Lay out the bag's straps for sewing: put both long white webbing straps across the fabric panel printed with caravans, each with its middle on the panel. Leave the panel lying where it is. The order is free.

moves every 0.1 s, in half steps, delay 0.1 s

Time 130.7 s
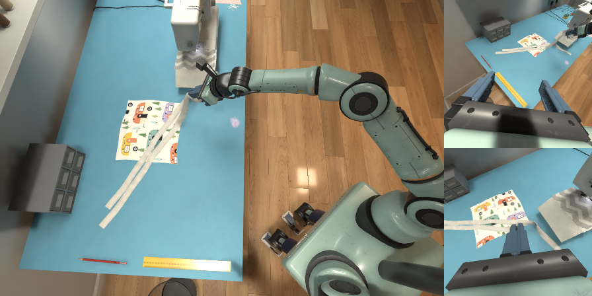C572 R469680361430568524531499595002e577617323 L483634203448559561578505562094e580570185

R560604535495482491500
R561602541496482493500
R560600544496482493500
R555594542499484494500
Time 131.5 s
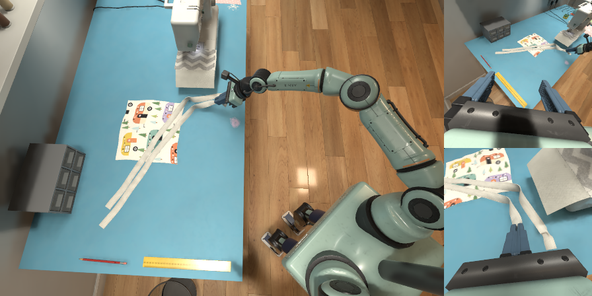C572 R488714374433574508513501599002e589644337 L483634203448559561578505562094e580570185

R517540516
R512526510
hold
hold
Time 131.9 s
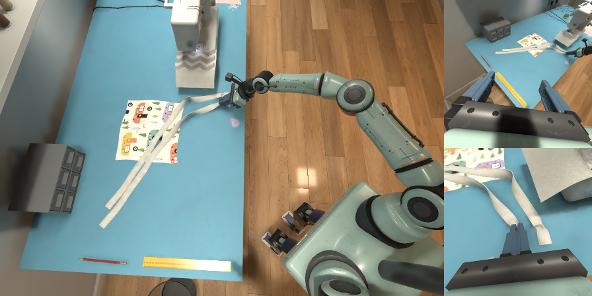C572 R491721377434574508512500599002e590648338 L483634203447559561578505562094e580570185

hold
hold
R500500500500500500533
hold
hold
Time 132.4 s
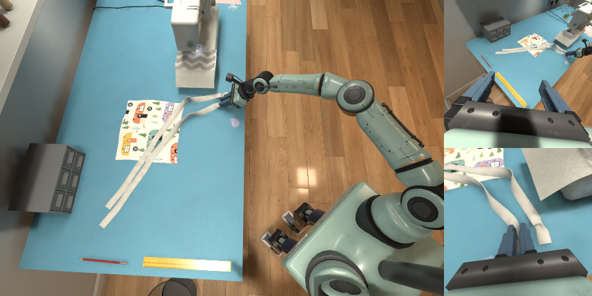C572 R491721377434574508512500599035e590648338 L483634203447559561578505562094e580570185

hold
hold
hold
R500494500
R509472500
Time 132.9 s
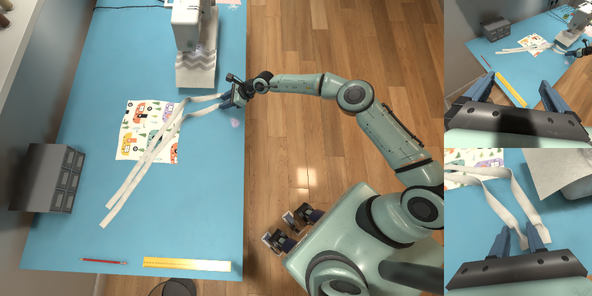C572 R491721377434574508512500599035e590648338 L483634203447559561578505562094e580570185

R520444499
R538422496
R555412493
R570414492
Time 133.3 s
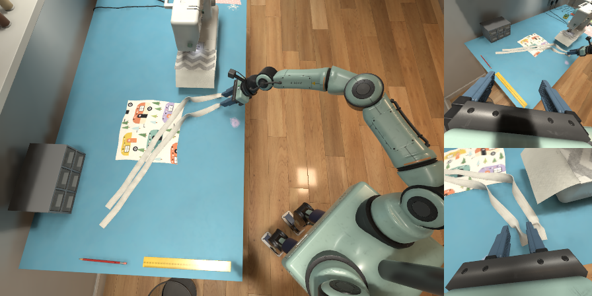C572 R495711376434574508512500599035e598636340 L483634203448559561578505562094e580570185

R578418490
R580424491
R580428489
R572440491
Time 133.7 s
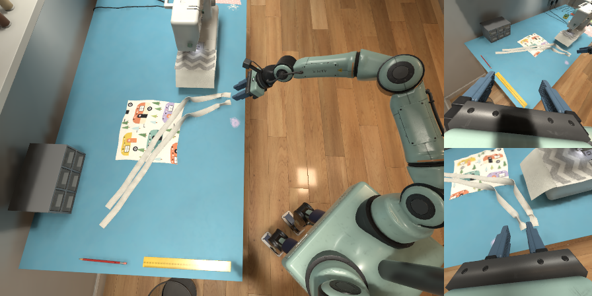C572 R509696375434574508512500599035e612621341 L483634203448559561578505562094e580570185

R556452492
R534472496
hold
hold
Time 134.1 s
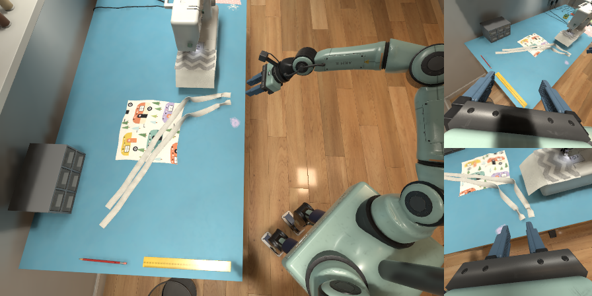C572 R518688373434574508512500599035e620615339 L483634203447559561578505562094e580570185

hold
R500500500
hold
hold
